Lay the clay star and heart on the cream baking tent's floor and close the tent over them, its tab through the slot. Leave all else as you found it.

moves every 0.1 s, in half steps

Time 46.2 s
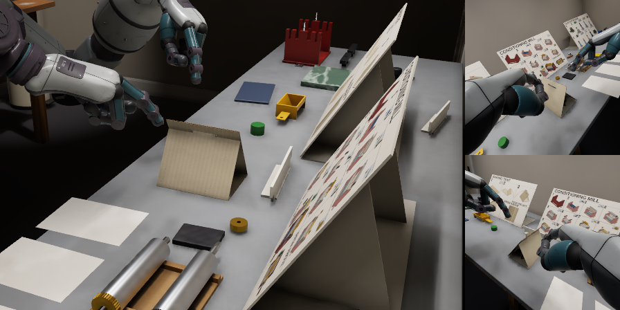C525 R453594473517591538599485492000t544596617i540636650m507550580e365582355 L477585529493595470431517570000t544404617i540364650m507451580e399617613

hold
hold
hold
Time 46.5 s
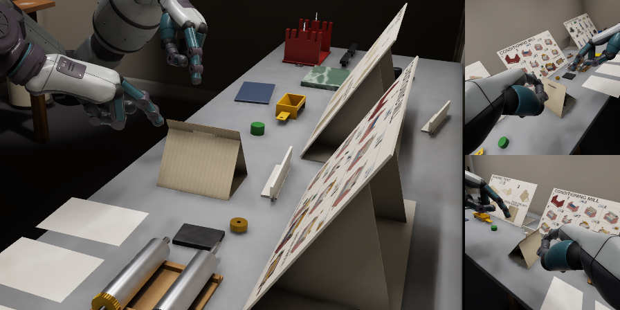C525 R453594473517591538599485492000t544596617i540636650m507550580e365582355 L477585529493595470431517570000t544404617i540364650m507451580e399617613

done
